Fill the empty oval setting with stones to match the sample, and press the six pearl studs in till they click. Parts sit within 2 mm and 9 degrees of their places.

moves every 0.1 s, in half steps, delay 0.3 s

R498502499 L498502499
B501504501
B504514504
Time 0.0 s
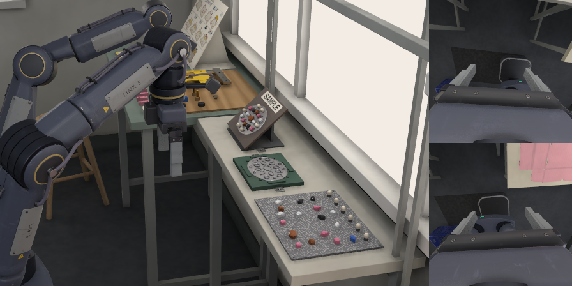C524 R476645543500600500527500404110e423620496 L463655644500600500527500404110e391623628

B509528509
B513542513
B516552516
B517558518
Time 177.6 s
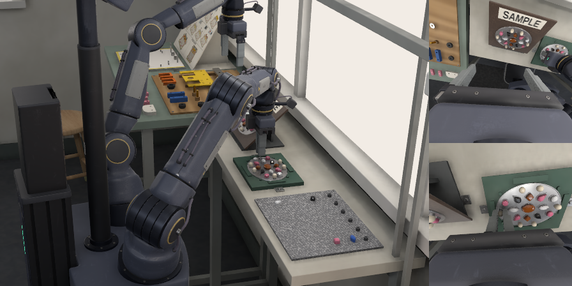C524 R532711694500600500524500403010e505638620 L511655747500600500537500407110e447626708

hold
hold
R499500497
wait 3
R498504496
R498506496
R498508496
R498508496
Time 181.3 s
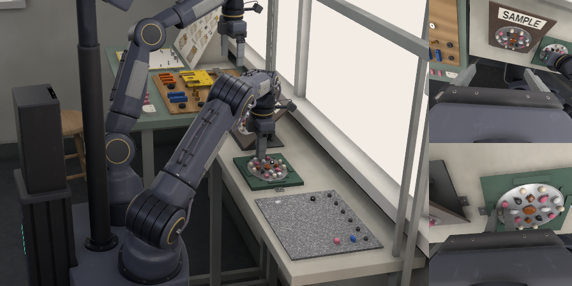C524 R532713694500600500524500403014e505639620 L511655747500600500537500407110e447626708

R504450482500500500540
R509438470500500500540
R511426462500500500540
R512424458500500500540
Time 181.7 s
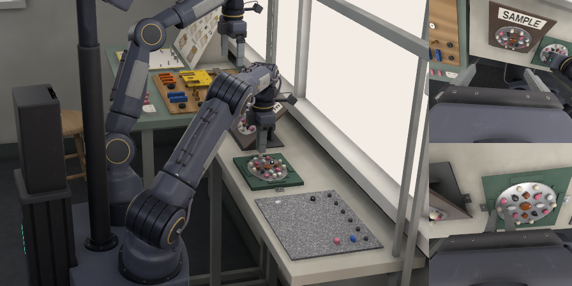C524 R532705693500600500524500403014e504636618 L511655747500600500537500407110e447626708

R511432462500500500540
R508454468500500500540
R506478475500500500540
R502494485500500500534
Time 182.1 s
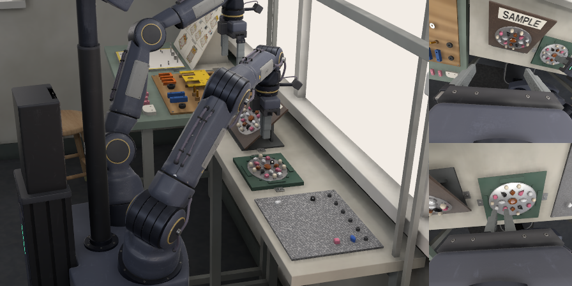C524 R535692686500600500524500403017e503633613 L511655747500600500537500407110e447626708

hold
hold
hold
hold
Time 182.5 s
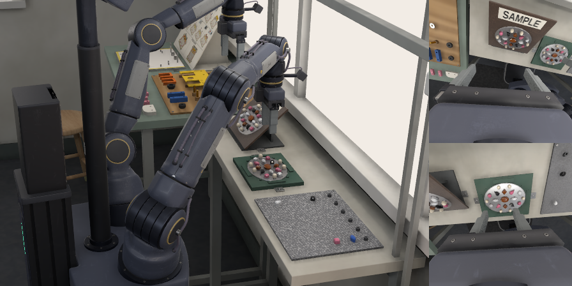C524 R536685682500600500524500403063e502631609 L511655747500600500537500407110e447626708

hold
hold
hold
hold
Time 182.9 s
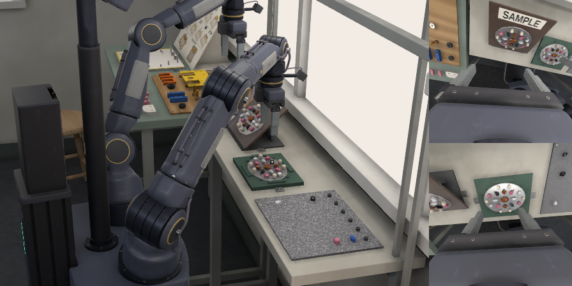C524 R536685682500600500524500403080e502631609 L511655747500600500537500407110e447626708

hold
hold
hold
hold
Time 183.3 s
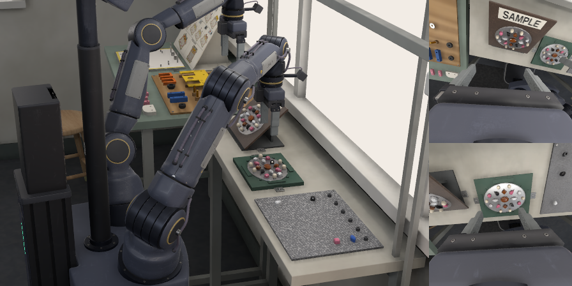C524 R536685682500600500524500403080e502631609 L511655747500600500537500407110e447626708

hold
hold
hold
hold
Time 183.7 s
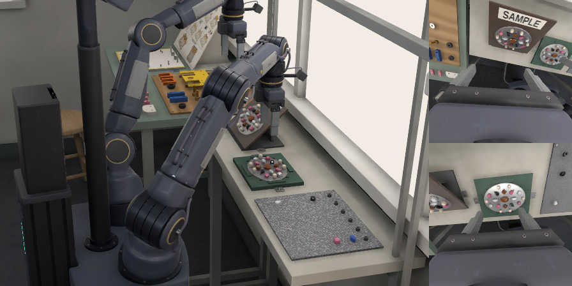C524 R536685682500600500524500403080e502631609 L511655747500600500537500407110e447626708

done
